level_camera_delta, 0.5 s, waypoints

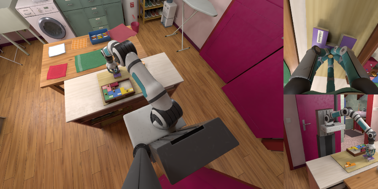R -291 808 654, 0 100 0, -36 0 -93, 11, tips 0 -13 145, 12 -4 145, 8 11 145, -8 11 145, -13 -4 145. Base. Camera 869, 0 90 43, 100 0 0

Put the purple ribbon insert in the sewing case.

R501467499500504500489t500519487i474509481m485479481r515478482l525507481 B500500500
